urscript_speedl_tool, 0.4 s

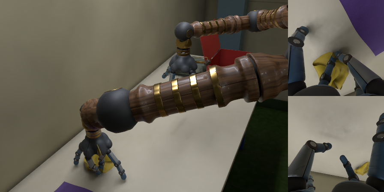R 158 641 1245, 0 100 0, -84 0 -55, 45, tips 0 -32 179, 146 0 158, 0 32 178, -146 0 157. L -224 847 940, 0 100 0, -41 0 -91, 0, tips 0 9 183, 116 0 176, 1 -9 183, -117 0 176. Base. Camera 870, -2 47 88, 100 4 0

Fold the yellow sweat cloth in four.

speedl(in_tool([-0.001, 0.000, 0.001, 0.00, 0.00, 0.00]), a=5) # right
rq_move(196) # right
set_thumb([0.000, 0.000, 0.000]) # right
set_index([0.000, 0.000, 0.000]) # right
set_middle([0.000, 0.000, 0.000]) # right
set_ring([0.000, 0.000, 0.000]) # right
speedl(in_tool([0.003, -0.001, -0.024, 0.00, 0.00, 0.00]), a=5) # left
rq_move(255) # left
set_thumb([0.000, 0.000, 0.000]) # left
set_index([0.000, 0.000, 0.000]) # left
set_middle([0.000, 0.000, 0.000]) # left
set_ring([0.000, 0.000, 0.000]) # left
set_base([0.000, 0.000, 0.000])
